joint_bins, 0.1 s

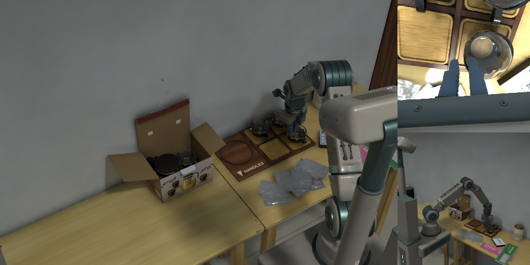R joints 25 48 4 91 -9 37 -31, 593 -228 838, 5 -7 -100, 28 -96 8, 12. Torso joints 528. Base. Camera -489 733 2214, 64 -33 -70, -49 -87 -3

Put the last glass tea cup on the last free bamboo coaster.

122 124 125 129 132 131 140 28 128 128 128 128
